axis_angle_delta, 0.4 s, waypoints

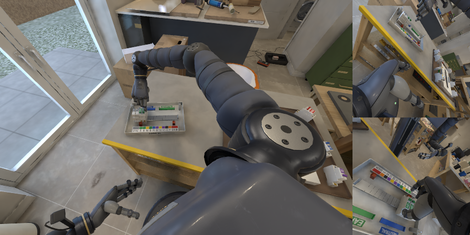R 564 -258 122, 0 2 -100, -73 68 1, 38, tips 15 10 124, 15 83 125, 6 43 74, -10 40 66, -21 39 60. L 236 10 116, -60 -78 -18, -76 49 42, 96, tips 15 12 123, 21 -106 124, 4 -106 125, -13 -107 122, -28 -104 102. Base. Head -43 53. Camera 105 -48 636, 44 -41 -79, -68 -73 0

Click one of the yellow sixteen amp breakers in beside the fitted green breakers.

right position: -0.1 -0.4 0.0; rotation: 0.20 -0.06 -0.98 0.5; gripper: 3.8; thumb: 0.0 -0.1 0.0; index: 0.0 0.0 0.0; middle: 0.0 0.0 0.0; ring: 0.0 0.0 0.0; little: 0.0 0.0 0.0
left position: 0.0 -0.2 0.0; rotation: 0.95 -0.22 -0.21 0.1
base: 0.0 0.0 -8.3
head: 0.1 0.0
